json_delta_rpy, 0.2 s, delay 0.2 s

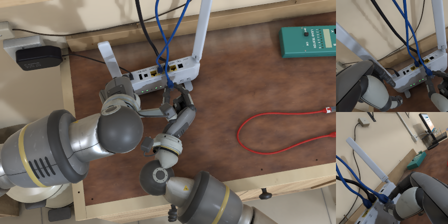R 672 -174 72, 97 17 -16, 18 -98 7, 0, tips 13 32 103, 14 50 104, 6 38 53, -8 34 48, -18 34 44. L 637 -91 139, 3 -20 -98, -97 -22 1, 11, tips 12 -23 105, 13 -56 106, 5 -37 62, -8 -34 55, -18 -32 50. Camera 366 -114 916, 29 -5 -96, -17 -99 0

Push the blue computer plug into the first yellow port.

{"right": {"position": {"x": -6.8, "y": 6.4, "z": 9.4}, "rotation": {"roll": 2.1, "pitch": -2.2, "yaw": 3.0}, "ring": {"ring_x": -1.0, "ring_y": 0.9, "ring_z": -0.9}, "little": {"little_x": -0.3, "little_y": 0.9, "little_z": -0.8}}, "left": {"position": {"x": 5.5, "y": -13.7, "z": -3.4}, "rotation": {"roll": 1.9, "pitch": 0.9, "yaw": 0.1}, "grip": 0.13}}
